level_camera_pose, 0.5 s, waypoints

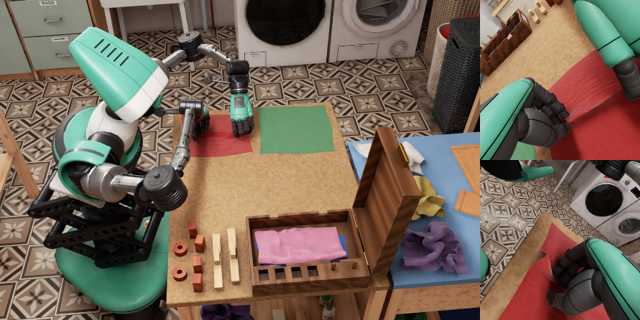R -204 1156 1328, 1 100 0, -4 0 100, 19, tips 15 25 124, 21 63 126, 4 55 125, -13 52 122, -27 59 109. L -53 1155 1323, 2 100 -1, -4 1 100, 0, tips 15 -38 124, 21 -56 127, 4 -49 126, -13 -48 122, -28 -49 109. Base. Camera 1171, -3 70 72, 100 4 0
R449789582501600500496500600019t500500500i500500500m500500500r500500500l500500500 L487789581502600499496501600000t500500500i500500500m500500500r500500500l500500500 B500500500

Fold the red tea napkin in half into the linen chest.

R449789582501600500496500600008t500501500i500488500m500493500r500496500l500490500 L487790581502600499496501600000t500493499i500505499m500502499r500501500
